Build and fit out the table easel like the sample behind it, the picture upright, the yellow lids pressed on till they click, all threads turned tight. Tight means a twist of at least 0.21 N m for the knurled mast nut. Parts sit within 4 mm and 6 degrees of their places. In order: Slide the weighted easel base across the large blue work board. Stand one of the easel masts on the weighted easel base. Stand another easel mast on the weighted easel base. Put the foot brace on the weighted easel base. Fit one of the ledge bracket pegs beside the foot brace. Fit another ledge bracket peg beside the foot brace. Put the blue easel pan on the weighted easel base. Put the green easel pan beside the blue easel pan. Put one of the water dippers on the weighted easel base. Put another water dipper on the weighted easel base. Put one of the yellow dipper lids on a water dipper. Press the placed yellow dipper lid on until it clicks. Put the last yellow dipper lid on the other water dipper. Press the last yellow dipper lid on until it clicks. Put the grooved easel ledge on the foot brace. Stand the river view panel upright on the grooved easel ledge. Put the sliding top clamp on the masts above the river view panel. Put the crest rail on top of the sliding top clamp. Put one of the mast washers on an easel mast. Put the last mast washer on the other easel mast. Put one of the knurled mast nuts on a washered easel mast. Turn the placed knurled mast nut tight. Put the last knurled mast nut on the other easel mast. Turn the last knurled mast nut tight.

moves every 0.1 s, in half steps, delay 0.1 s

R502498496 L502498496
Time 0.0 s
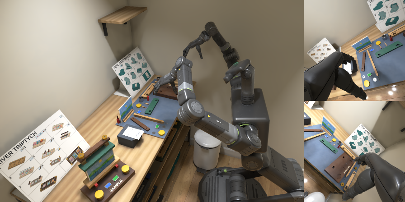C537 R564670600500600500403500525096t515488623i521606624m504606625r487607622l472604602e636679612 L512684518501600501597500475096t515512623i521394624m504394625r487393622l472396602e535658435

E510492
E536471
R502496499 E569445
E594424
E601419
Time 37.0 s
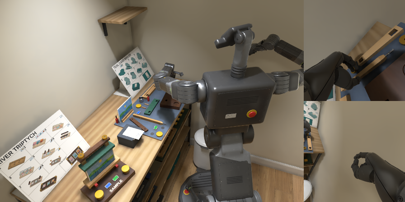C537 R655672590492597525472474592000t532578595i528610621m506540564r490538559l478537555e723659507 L526742639479597511457501410020t515471624i523436625m506436625r490460566l479461560e506678539

L499532497
L499528497
L499522497499500502500
L498514499
L498506499
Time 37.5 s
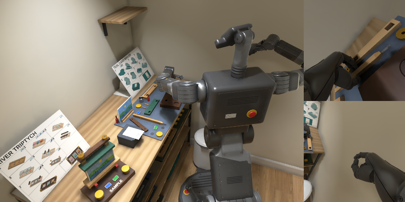C537 R655672590492597525472474592000t532578595i528610621m506540564r490538559l478537555e723659507 L526749639478597511457500410020t515471624i523435625m506436625r490460566l479461560e510681539

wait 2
Lt500497500i501501500m500502500
Lt500495500i501503500m500504500
hold
Lt500496500i500504500m500504500
Lt500496500i500504500m500504500
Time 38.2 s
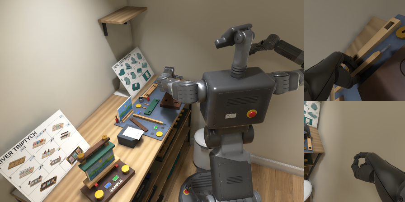C537 R655672590492597525472474592000t532578595i528610621m506540564r490538559l478537555e723659507 L526750639478597511457500410014t515467624i524437625m506439625r490460566l479461560e511682539

Lt500501500i500505500m500499500
Li500505500m500499500
Lt500496499i499502499m500502499
Lt501487496i499504498m500506498r500500498l500500498
Lt502481494i498507497m499509497r500500497l501500497
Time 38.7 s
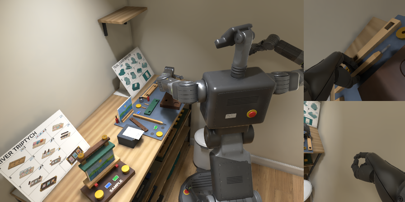C537 R655672590492597525472474592000t532578595i528610621m506540564r490538559l478537555e723659507 L526750639478597511457500410013t515468625i524441626m506439625r490460566l479461560e511682539

Lt502480493i498509497m499509496r500500497
Lt502482494r500500497l501499497
Lr500500497
Lr500500497l500500498
Lt501482494r500500497l500500498
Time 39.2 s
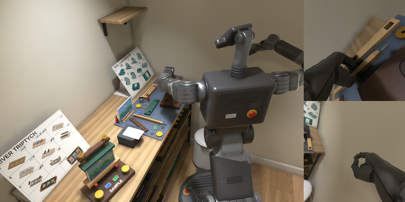C537 R655672590492597525472474592000t532578595i528610621m506540564r490538559l478537555e723659507 L526750639478597511457500410009t515464624i523440625m506441625r490460562l479460556e511682539

L499498497
Lr500499497l500499498
hold
L499484497503498497500
L499458493505494493500r499499498l500499498
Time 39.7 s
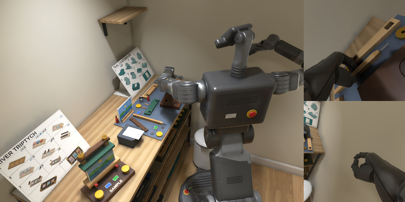C537 R655672590492597525472474592000t532578595i528610621m506540564r490538559l478537555e723659507 L526750639478597511457500410009t515464624i523440625m506441625r490459558l479460553e511682539

L498436488509486484500
L501430478515476474500
L501436472521468466500r500498499e419496456
L503444468523464462500
L504446469524462458500
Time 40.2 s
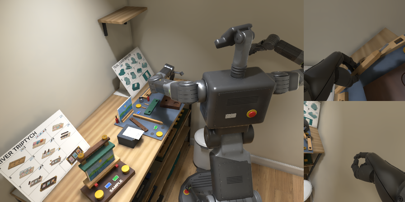C537 R655672590492597525472474592000t532578595i528610621m506540564r490538559l478537555e723659507 L527737636491598518472515405009t515464624i523440625m506441625r490458556l478459551e495680533

L505452467524464458500
L504454469524464460500
L504456469524464460500
L506458470524462460500
L506460470524462458500
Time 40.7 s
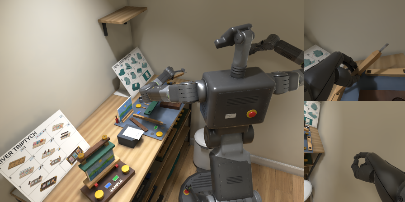C537 R655672590492597525472474592000t532578595i528610621m506540564r490538559l478537555e723659507 L529725629515591539511538408009t515464624i523440625m506441625r490457555l478459551e485688520

L506460470525464461500
L506462470525464461500
L507464468524464460500e528558466
L507466468524464460500e534556471
L509466469525464461500e543556475
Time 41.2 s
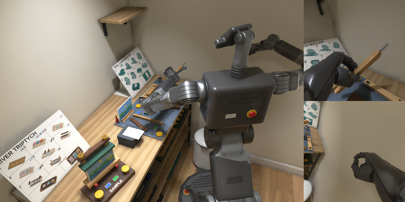C537 R655672590492597525472474592000t532578595i528610621m506540564r490538559l478537555e723659508 L531715623528572563552544427009t515464624i523440625m506441625r490457555l478459551e488704509

L508470471525464461500e553556477
L507476473522466464500
L507482475520468467500
L507496479515474474500
L504514486512484483500
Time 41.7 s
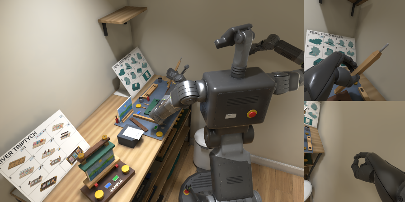C537 R655672590492597525472474592000t532578595i528610621m506540564r490538559l478537555e723659508 L533707617525549583583533455009t515464624i523440625m506441625r490457555l478459551e500717503

L501520492507492490500
L499512497
hold
Lt500483493m500509496
hold
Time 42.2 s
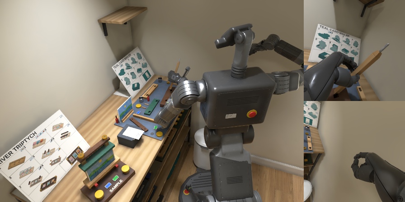C537 R655672589492597525472474592000t532578595i528610621m506540564r490538559l478537555e723659508 L534710615522542588589528464009t515464624i523440625m506441625r490457555l478459551e505721500

L499500497
L500508496500498500500
L501516494
L500518496
L499514497
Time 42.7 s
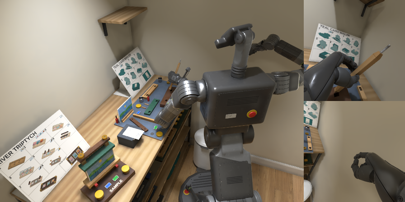C537 R655672589492597525472474592000t532578595i528610621m506540564r490538559l478537555e723659508 L534712615522542588589528465009t514465624i523441625m507441625r490457555l478459551e506721500

L502508501e501500503
L506502502e502498505
L504498502502500496500e502500505
L496498498504500491500t502482494i499508497m499510496e502502496
L480498491508500482500e492504483
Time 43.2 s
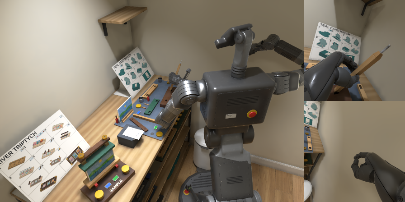C537 R655672589492597525472474592000t532578595i528610621m506540564r490538559l478537555e723659508 L535714615522542588589527465009t514465624i523441625m507441625r490457555l478459551e507722500

L465498485510500472500e485506470
L456502481512500468500e481506463
L458506482511500470500e483506464
L465510485510500476500e487506470
L476512490505500483500
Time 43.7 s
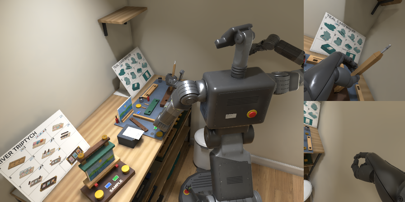C537 R655672589492596525472474592000t532578595i528610621m506540564r490538559l478537555e723659508 L528713612529529591594511466009t515465624i524441625m507441625r490457555l478459551e503723493

L486512496502500490500
hold
hold
hold
L498498499
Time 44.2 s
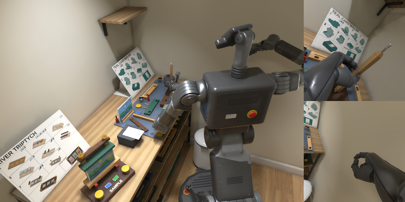C537 R655672589492596525472474592000t532578595i528610621m506540564r490538559l478537555e723659508 L525713611532523592594504466009t516465624i524441625m507441625r490457555l478459551e502724490

L502488501496500505500
L518480508491500520500
L539476517486500538500
L548482516484500543500e515484552
L540488513486500538500e513486545
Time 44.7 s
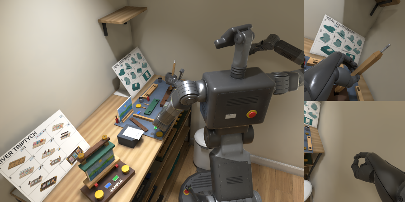C537 R655672589493597525472474592000t532578595i528610621m506540564r490538559l478537555e723659508 L530711613527534590592517466009t515465624i524441625m507441625r490457555l478459551e503722495

L523494508491500522500e509490525
L507498503496500509500e504496511
Lt500483494i499507498m499510495
hold
hold
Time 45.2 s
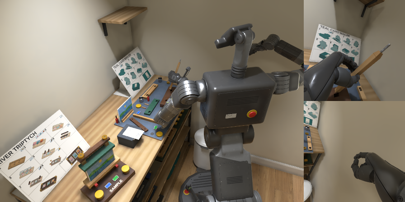C537 R655672589492597525472474592000t532578595i528610621m506540564r490538559l478537555e723659508 L534710615521542588589528465009t515465624i524441625m506441625r490457555l478459551e505720501

L499506497499498497500
L497516497498496495500
L497518497498496495500
L499514497
L502506501
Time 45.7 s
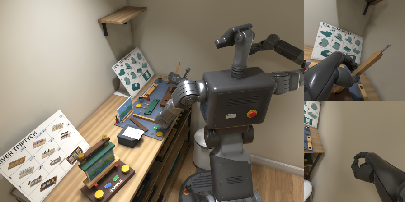C537 R655672589492597525472474592000t532578595i528610621m506540564r490538559l478537555e723659508 L534713614521543588591525466009t515465624i524441625m506441625r490457555l478459551e506721500

L506502502
L504498502502500496500
L496498498503500493500
L480498491508500482500
L465500485510500472500
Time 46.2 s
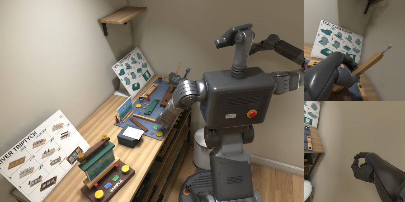C537 R655672590492597525472474592000t532578595i528610621m506540564r490538559l478537555e723659508 L535714615522541589592523467009t515465624i524441625m506441625r490457555l478459551e508722500

L458502482512500468500e475506463
L458504482511500470500e476504466
L465510485508500475500e482504471
L474512489505500483500
L485512496
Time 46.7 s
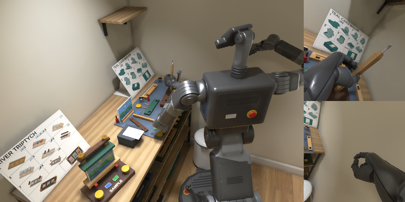C537 R655672589492596525472474592000t532578595i528610621m506540564r490538559l478537555e723659508 L526713611530526592595503468009t516465624i524441625m506441625r490457555l478459551e503723492

hold
L498510499498500499500
Lt498483494
hold
L499504502
L499492502
L511484505495500511500
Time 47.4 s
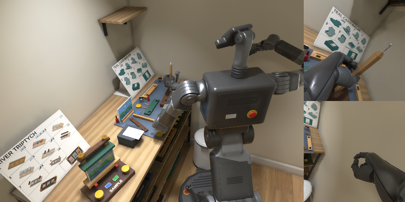C537 R655672589492596525472474592000t532578595i528610621m506540564r490538559l478537555e723659508 L525713611531524592595501468009t516465624i524441625m506441625r490457555l478459551e502723491

L530478511489500530500
L545480517485500541500e513484551
L545484517485500541500
L532490512487500529500
L514496504494500515500
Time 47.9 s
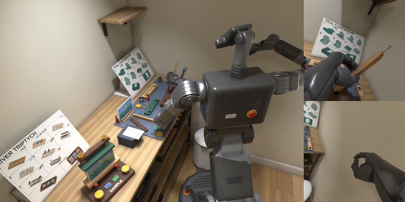C537 R655672589492597525472474592000t532578595i528610621m506540564r490538559l478537555e723659508 L532710614524539589592520467009t515465624i524441625m506441625r490457555l478459551e504721499

hold
hold
L497498497500500500500
L499498497
L501500498
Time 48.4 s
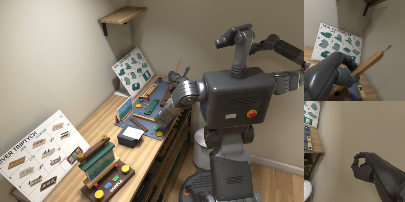C537 R655672589492597525472474592000t532578595i528610621m506540564r490538559l478537555e723659508 L534710614521543588591525466009t515465624i524441625m506441625r490457555l478459551e505720501

L500508500502500496500
L498518499504500495500
L496520498
L498514499
L502506501
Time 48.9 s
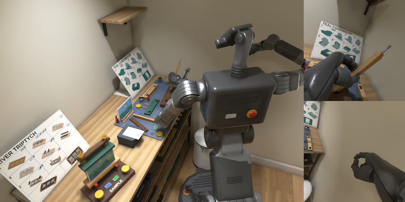C537 R655672589492597525472474592000t532578595i528610621m506540564r490538559l478537555e723659508 L534713615521541588591524467009t515465624i524441625m506441625r490457555l478459551e506721500

L506502502501500498500
L504500502502500496500
L496498498503500493500
L482498492506500481500
L465498485510500472500e481504472
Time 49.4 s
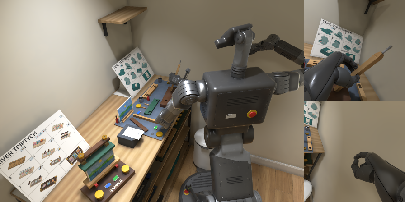C537 R655672590492597525472474592000t532578595i528610621m506540564r490538559l478537555e723659508 L535714615522540589592522467009t515465624i524441625m506441625r490457555l478459551e507722500

L457502484512500468500e476504466
L457504484513500471500e478504465
L467506486510500476500e485506470
L475506487507500483500e491504476
L487504494504500491500e497502488
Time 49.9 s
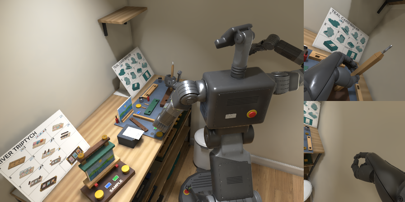C537 R655672589492597525472474592000t532578595i528610621m506540564r490538559l478537555e723659508 L527715612530526592595503468009t514465624i524441625m506441625r490457555l478459551e503723492

L494500498
hold
hold
L496508498
L496516498
L496520498
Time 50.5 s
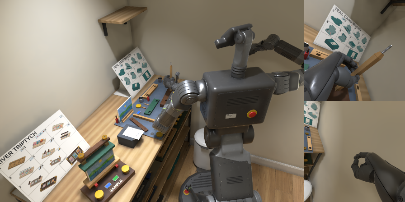C537 R655672589492597525472474592000t532578595i528610621m506540564r490538559l478537555e723659508 L525715611531523592595499468009t514465624i524441625m506441625r490457555l478459551e502724490

L498518499
L498512499t501483494m499511495
L499506497
L499502497
hold
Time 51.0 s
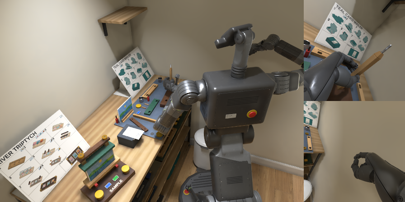C537 R655672589492597525472474592000t532578595i528610621m506540564r490538559l478537555e723659508 L525719611531523592595499468009t515465624i524441625m506441625r490457555l478459551e504724489

L498500499
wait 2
Lt500491498i500503499m500505498
Lt499500500i500501500m500501500
L498498499t500501500i500499500m500499500
Lt500501500i500498500m500498500
Lt500501500i500497500m500498500
Lt500502500i500497500m500497500
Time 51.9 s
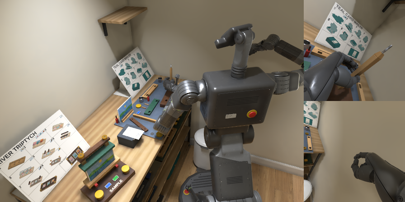C537 R655672589492597525472474592000t532578595i528610621m506540564r490538559l478537555e723659508 L525720611531523592595499468013t515467625i524439625m506439625r490457555l478459551e504725489

Lt500508500i500492500m500492500r500502504l500500502
Ll500501503
Lr500502507l501502506
Lr500500504l500501503
Lr500500504
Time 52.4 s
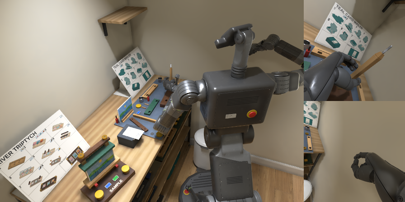C537 R655672589492597525472474592000t532578595i528610621m506540564r490538559l478537555e723659508 L525720611531523592595499468029t515475625i524431625m506431625r490459561l478460555e504724489

Lm501500500l500500502
Lr500500502
Lr500500502
Ll501500502
Lr500501501
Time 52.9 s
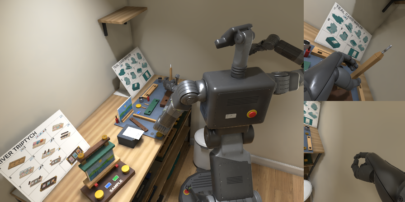C537 R655672589492597525472474592000t532578595i528610621m506540564r490538559l478537555e723659508 L525720611531523592595499468030t515475625i524431625m507431625r490459565l478460558e504724489

Lr500501501
hold
hold
hold
hold
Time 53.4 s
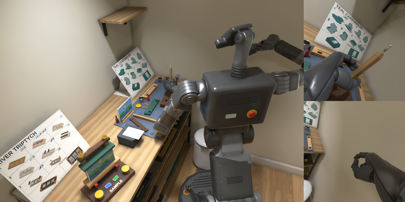C537 R655672589492597525472474592000t532578595i528610621m506540564r490538559l478537555e723659508 L525720611531523592595499468030t515475625i524431625m507431625r490460566l479460559e504724489

hold
hold
hold
hold
hold
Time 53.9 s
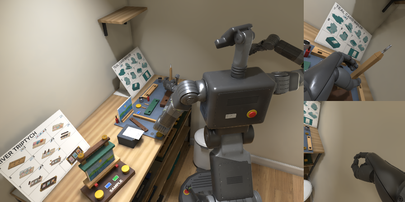C537 R655672589492597525472474592000t532578595i528610621m506540564r490538559l478537555e723659508 L525720611531523592595499468030t515475625i524431625m507431625r490460566l479460559e504724489

hold
hold
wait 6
Le525514493
Le551526487
Le566530483
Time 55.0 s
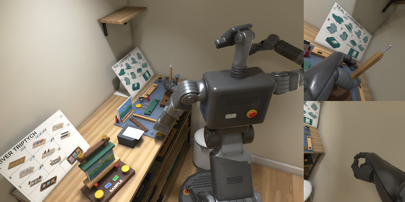C537 R655672589492597525472474592000t532578595i528610621m506540564r490538559l478537555e723659508 L525719611531523592595499468030t515475625i524431625m507431625r490460566l479460559e505725489

Le567524485
Le559518488
hold
hold
hold
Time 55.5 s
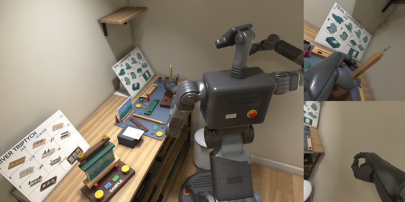C537 R655672589492597525472474592000t532578595i528610621m506540564r490538559l478537555e723659508 L525719611532523592595499468030t515475625i524431625m507431625r490460566l479460559e519731485

hold
hold
L491490476498504506500t500498500i500502500m500502500
L481484457497510512500
L476488450494522524500
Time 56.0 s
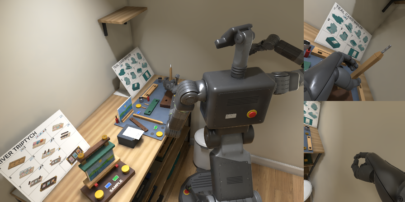C537 R655672590492597525472474592000t532578595i528610621m506540564r490538559l478537555e723659508 L525719610532524592594500467029t515475625i524431625m507431625r490460566l479460559e517731484

L475498457489530535500
L478504465488536543500e369442470
L482508471488538543500
L482510475487540545500
L483512478487540545500
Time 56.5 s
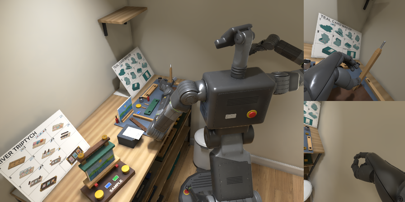C537 R655672589492596525472474592000t532578595i528610621m506540564r490538559l478537555e723659508 L520719599544542580580523444026t515473625i524433625m507433625r490460566l479460559e491720475

L485514478487540545500
L487514479487540545500
L485514478487538545500
L485514478488538543500
L484514476488538543500
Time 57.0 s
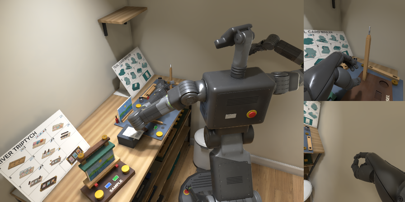C537 R655672589493597525472474592000t532578595i528610621m506540564r490538559l478537555e723659508 L516724593546567558543540419026t515473625i524433625m507433625r490460566l479460559e468698476

L483514473487540545500
L479516467487538546500
L475516461485538546500
L473516451485536546500
L464516441485536546500
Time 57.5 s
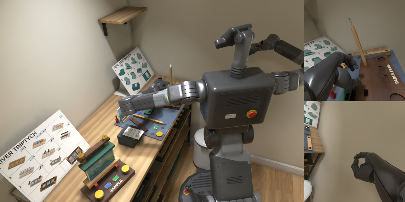C537 R655672589493597525472474592000t532578595i528610621m506540564r490538559l478537555e723659508 L511729585531588537499539408026t515473625i524433625m507433625r490460566l479460559e458675480

L456516425484534548500
L445516409484530548500
L438514395485524541500
L432512390486516533500
L428512389488510528500
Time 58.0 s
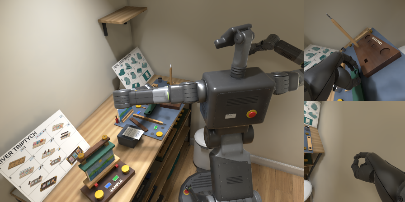C537 R655672589493597525472474592000t532578595i528610621m506540564r490538559l478537555e723659508 L498733565501598520463519409026t515473625i524433625m507433625r490460566l479460559e454659471

L429514391489508526500
L437516403491506522500
L446520418492504518500e510468446
L463528443493502512500e507490468
L477532466495502507500
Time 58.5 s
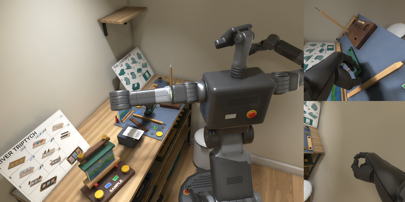C537 R655672589492596525472474592000t532578595i528610621m506540564r490538559l478537555e723659508 L480737539482598513455503411026t515473625i524433625m507433625r490460566l479460559e456647452

L490524487
hold
hold
hold
hold
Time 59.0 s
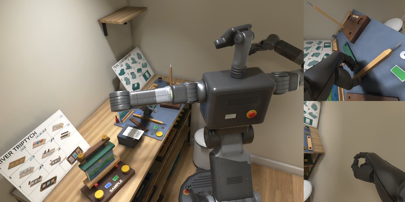C537 R655672589493596525472474592000t532578595i528610621m506540564r490538559l478537555e723659508 L477742535479597511454500411026t515473625i524433625m507433625r490460566l479460559e456648450

hold
L501500503
hold
hold
L501498503
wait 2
L499512502
L499524502501500503500
L499528502
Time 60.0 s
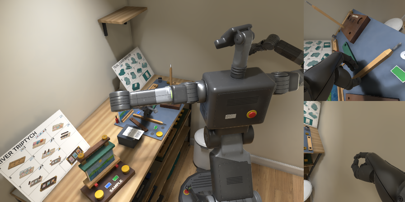C537 R655672589493596525472474592000t532578595i528610621m506540564r490538559l478537555e723659508 L477744535479597511454500411026t515473625i524433625m507433625r490460566l479460559e456648451

L501526503
L501520503
L499514502
hold
L502502501
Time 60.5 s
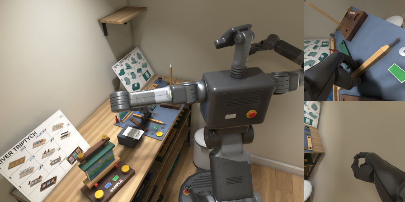C537 R655672589493597525472474592000t532578595i528610621m506540564r490538559l478537555e723659508 L477749536478597511454500411026t515473625i524433625m507433625r490460566l479460559e455651454

hold
hold
hold
Lt500494500i500505500m500505500
hold
Lt500494500i500506500m500505500
